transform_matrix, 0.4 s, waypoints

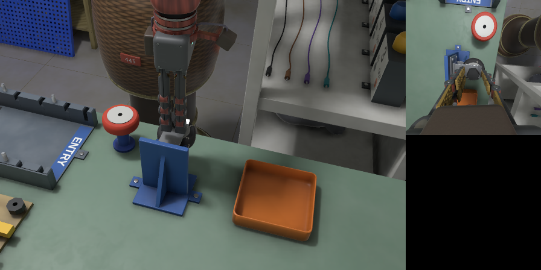R 507 266 145, 1 0 -100, -98 -20 -1, 44. Camera 1018 484 646, -67 -22 -71, -34 94 4
matrix: 0.204 -0.979 0.005 0.507 -0.979 -0.204 0.004 0.266 -0.003 -0.006 -1.000 0.145; gripper: 0.044

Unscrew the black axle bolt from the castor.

matrix: -0.259 -0.966 0.003 0.507 -0.966 0.259 -0.001 0.266 0.001 -0.003 -1.000 0.145; gripper: 0.019
